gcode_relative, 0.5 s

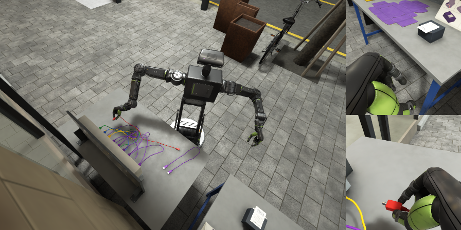R 347 -694 104, 55 -25 -79, -44 -90 -2, 3, tips 16 34 124, 16 59 125, 7 45 62, -10 43 56, -22 42 51. L 396 458 180, 40 -44 -80, -74 -67 0, 18, tips 15 -24 124, 15 -70 125, 7 -43 74, -10 -41 66, -21 -39 59. Base. Camera 1045 -154 1310, -57 -3 -82, -17 98 8

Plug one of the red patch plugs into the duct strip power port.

T1 G91 G1 X1.6 Y0.1 Z-0.2 A0.0 B0.0 C0.0 S0.0
T2 G91 G1 X0.5 Y-0.3 Z-0.1 A0.0 B0.0 C0.0 S17.5
